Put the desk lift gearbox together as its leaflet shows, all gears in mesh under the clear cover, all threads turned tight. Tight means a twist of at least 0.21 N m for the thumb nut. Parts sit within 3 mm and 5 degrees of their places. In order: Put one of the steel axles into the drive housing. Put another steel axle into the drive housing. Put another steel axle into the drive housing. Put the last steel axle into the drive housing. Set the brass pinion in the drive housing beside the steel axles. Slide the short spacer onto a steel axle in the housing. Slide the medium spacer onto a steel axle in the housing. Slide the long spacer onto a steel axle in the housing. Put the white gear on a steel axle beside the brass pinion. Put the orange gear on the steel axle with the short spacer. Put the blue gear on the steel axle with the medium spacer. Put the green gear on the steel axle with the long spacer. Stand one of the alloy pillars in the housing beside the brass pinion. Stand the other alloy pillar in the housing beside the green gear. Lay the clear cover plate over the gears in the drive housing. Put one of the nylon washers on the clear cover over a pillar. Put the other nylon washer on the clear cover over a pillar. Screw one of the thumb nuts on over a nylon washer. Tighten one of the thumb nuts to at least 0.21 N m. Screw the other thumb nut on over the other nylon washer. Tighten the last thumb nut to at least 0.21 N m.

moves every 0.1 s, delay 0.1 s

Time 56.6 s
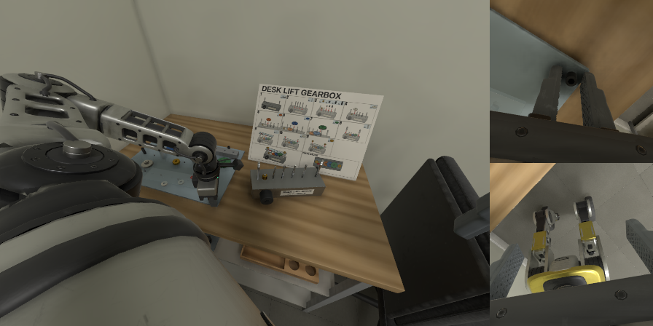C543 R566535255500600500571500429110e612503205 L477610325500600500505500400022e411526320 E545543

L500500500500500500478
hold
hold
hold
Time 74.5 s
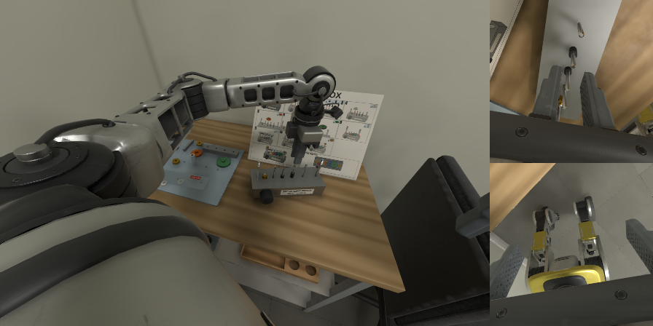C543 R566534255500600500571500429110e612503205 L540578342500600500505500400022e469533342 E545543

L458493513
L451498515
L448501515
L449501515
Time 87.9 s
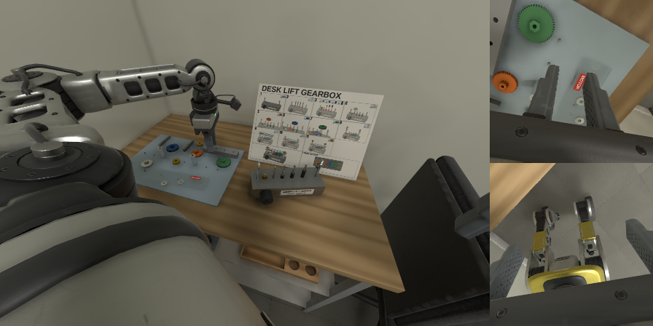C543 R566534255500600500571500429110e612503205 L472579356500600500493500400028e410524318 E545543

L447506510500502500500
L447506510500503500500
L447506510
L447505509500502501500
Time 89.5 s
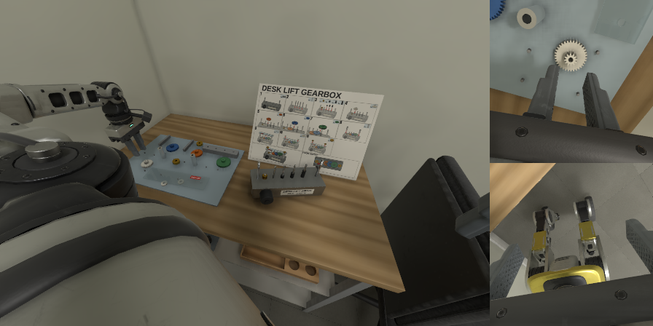C543 R566534255500600500571500429110e612503205 L402594368500600500482500402028e397521298 E545543

L501517500
L501524501
L500526501500499500500e503506507
L500522500e502507505
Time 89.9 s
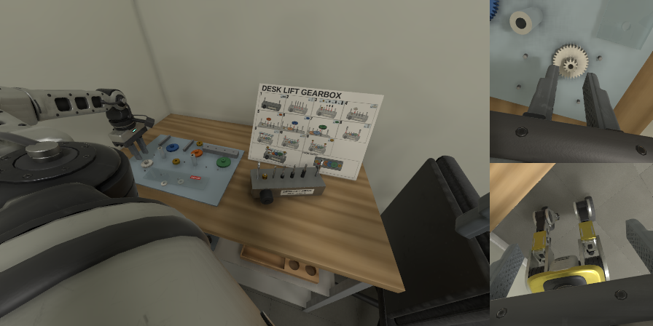C543 R566534255500600500571500429110e612503205 L402600368500600500482500402028e397522300 E545543

L500516500
L500509500
hold
hold
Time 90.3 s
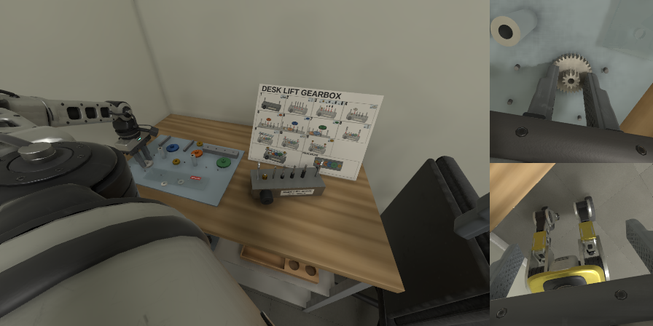C543 R566535255500600500571500429110e612503205 L402608368500600500483500401028e398524302 E545543

L500499500500500500473
hold
hold
hold
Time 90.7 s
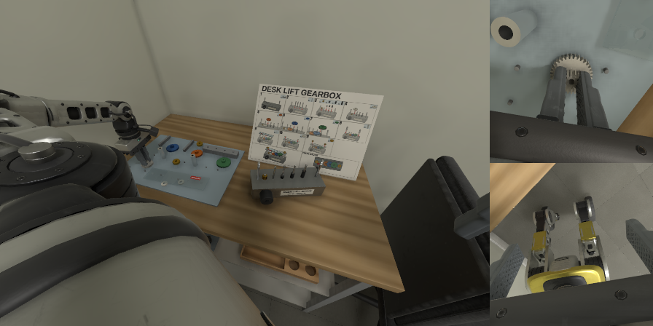C543 R566534255500600500571500429110e612503205 L402608368500600500483500401013e398524302 E545543

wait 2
L500492500
L500482500
L502471499
L507464498
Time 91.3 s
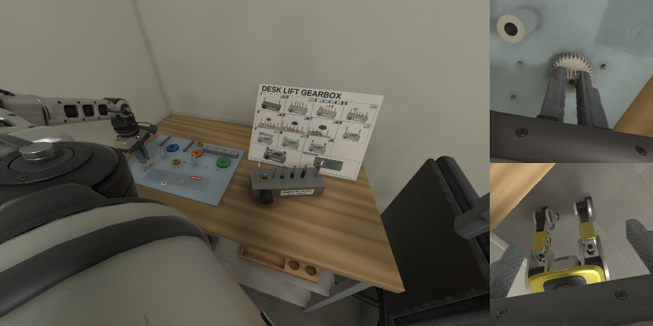C543 R566534255500600500571500429110e612503205 L402604368500600500483500401013e398523301 E545543

L520466495
L535472492499498500500e498497495
L546480490499497500500e499499497
L550486489500497500500e501499502
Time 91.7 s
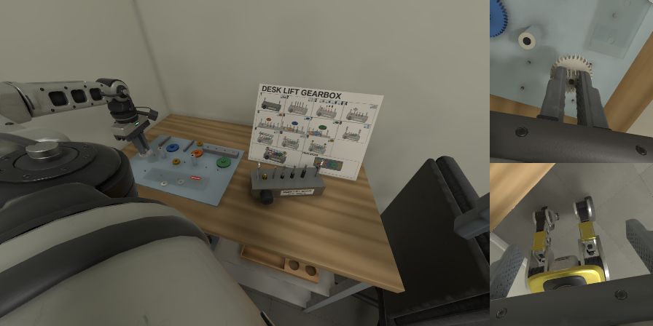C543 R566534255500600500571500429110e612503205 L411590366500600500484500401013e396520297 E545543

L552489488500497500500e503501507
L553490488500497500500
L553491489500497499500
L552491488499497499500
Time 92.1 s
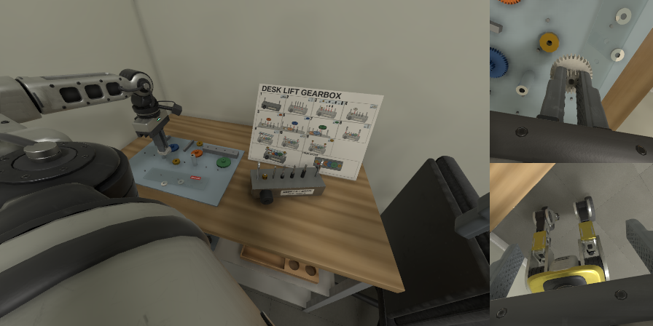C543 R566534255500600500571500429110e612503205 L433584362499600501489500401013e397521299 E545543

L553491488
L553491488500498500500
L553491488500497500500
L552491488500496500500
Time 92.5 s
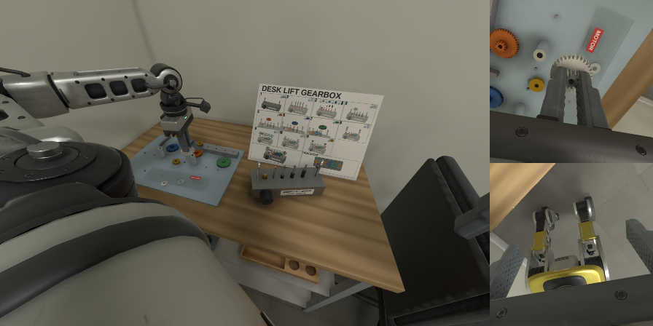C543 R566534255500600500571500429110e612503205 L456580356500600500492500400013e402522308 E545543

L552491488500497500500
L553491488500497500500
L553491488499497499500
L553492488500497499500
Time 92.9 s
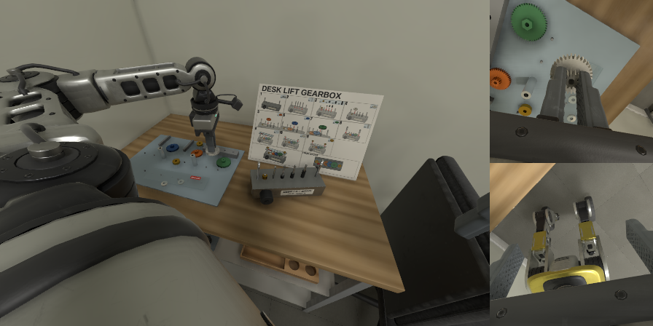C543 R566534255500600500571500429110e612503205 L478576351499600500497500400013e413526322 E545543

L553494489500497500500
L553495489500497500500e545505527
L553497488500497500500e547502523
L553499488500497499500
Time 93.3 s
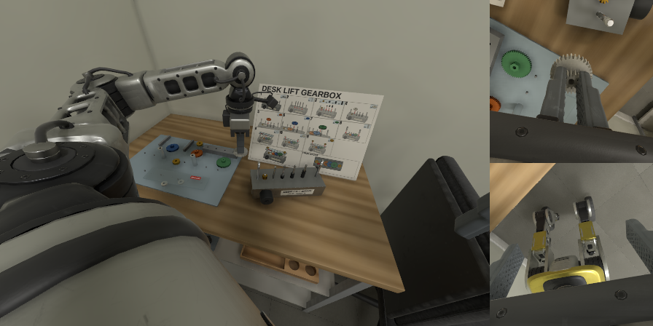C543 R566534255500600500571500429110e612503205 L501574346500600500502500400013e431529334 E545543

L549504489500498499500
L543508490500498500500
L527514493500499500500
L513516497
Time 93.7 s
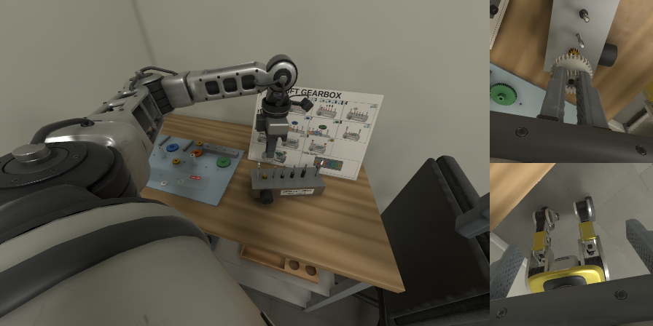C543 R566534255500600500571500429110e612503205 L522575341499600500505500400013e451531341 E545543

L503511499
hold
hold
hold
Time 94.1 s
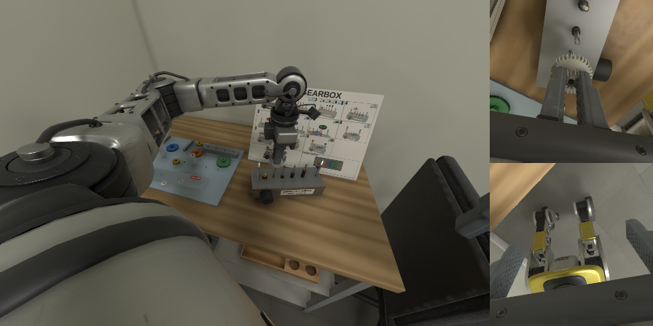C543 R566534255500600500571500429110e612503205 L526579341500600500506500400013e454533341 E545543

L500503499500503500500
L501507498500505500500
L501508498
L501507499
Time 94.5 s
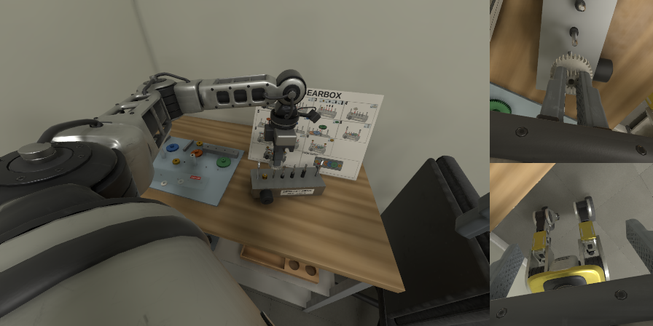C543 R566534255500600500571500429110e612503205 L526581340500600500501500400013e454533341 E545543

L500509500
L499513501
L499517502
L500519502
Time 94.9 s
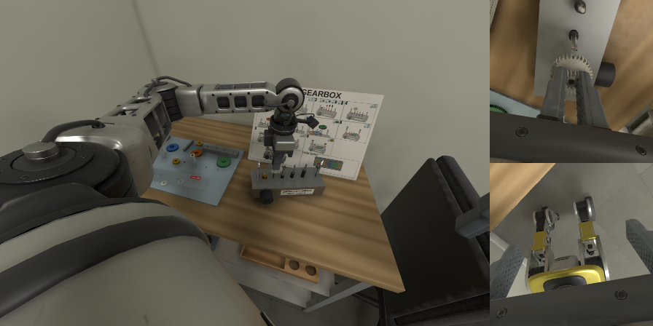C543 R566534255500600500571500429110e612503205 L526586340500600500501500400013e454535341 E545543

L500518501
L500516501
L499513501
L500510500
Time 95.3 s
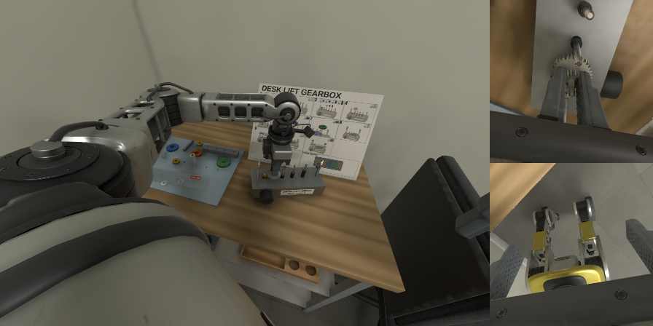C543 R566534255500600500571500429110e612503205 L526593341500600500501500400013e454538341 E545543

L500508500
L500507500
L500504500
hold
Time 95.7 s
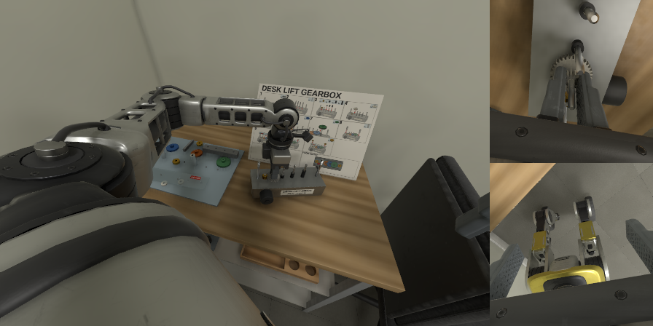C543 R566534255500600500571500429110e612503205 L526596341500600500501500400013e454539341 E545543

hold
L500501500500500500513
hold
hold
hold
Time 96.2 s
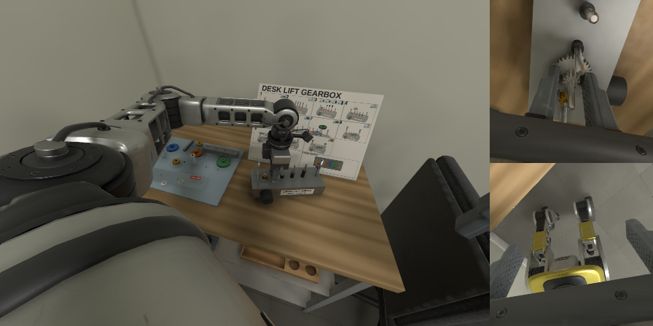C543 R566534255500600500571500429110e612503205 L526597341500600500501500400026e454539340 E545543

hold
L500500500
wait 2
L500492500
L500483500
L500473500
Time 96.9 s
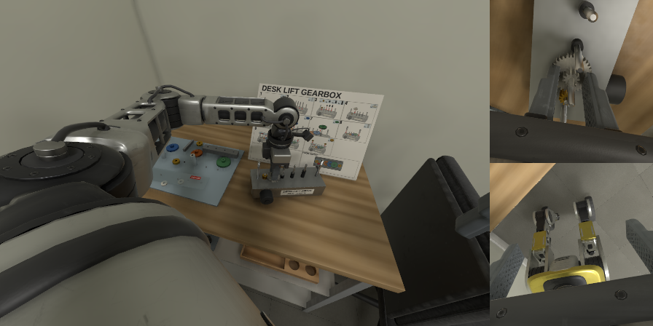C543 R566534255500600500571500429110e612503205 L526595341500600500501500400026e454539340 E545543

L499467500
L498464501
L494467503500500500503
L482476511
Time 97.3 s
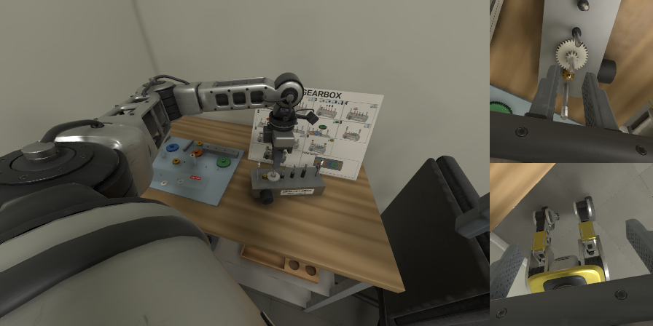C543 R566534255500600500571500429110e612503205 L525581341500600500501500400026e453534341 E545543

L469487518
L460496524500501500500
L456501526
L454503527
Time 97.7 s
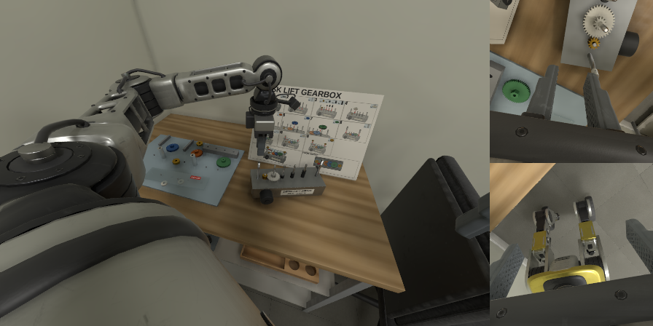C543 R566534255500600500571500429110e612503205 L511576349500600500500500400029e443531339 E545543

L454505527
L454507527500501501500
L455508527
L455508527500501500500
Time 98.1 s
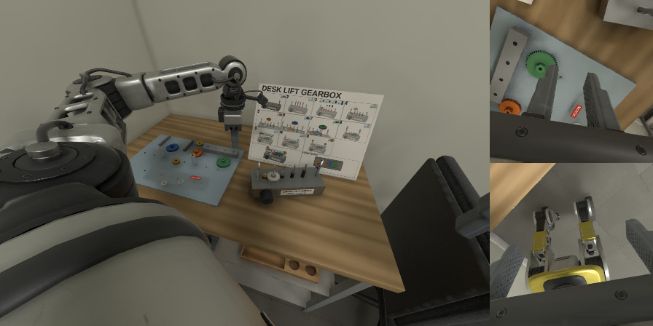C543 R566534255500600500571500429110e612503205 L491578361500600500499500400029e427530332 E545543

L454509526
L454509526
L455510527
L456510526500501500500
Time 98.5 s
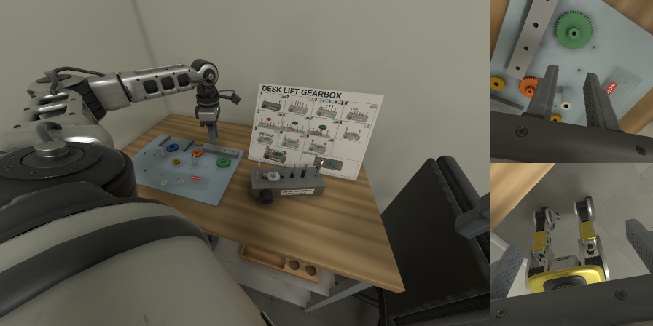C543 R566534255500600500571500429110e612503205 L472582372500600500499500400029e418528326 E545543

L457512525
L461516523
L467520520501501501500
L478519513
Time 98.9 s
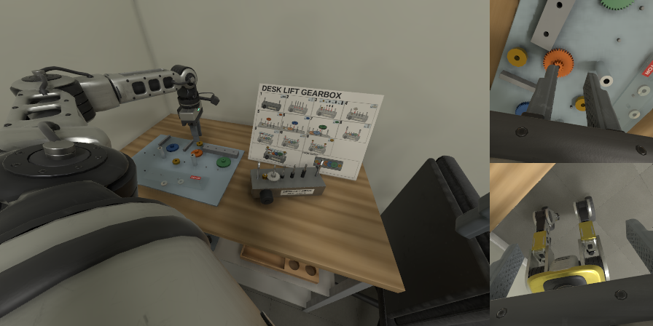C543 R566534255500600500571500429110e612503205 L454588383500600499497499400029e414527323 E545543

L489517506
L496510502
hold
hold
